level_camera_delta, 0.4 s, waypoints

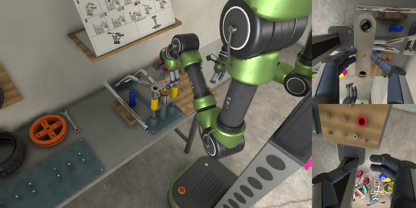R 344 816 846, 0 100 0, 59 0 81, 25, tips 0 -22 130, 12 20 131, -12 20 131. L 73 684 704, -1 100 -3, -60 1 80, 31, tips 0 24 145, 12 -24 147, -12 -25 146. Base. Camera 960, 3 77 64, 100 -4 0

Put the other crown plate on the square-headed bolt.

R500500500500500500499t500499500i500500500m500500500 L500508500500500500486t500488496i500510497m500510497 B500500500
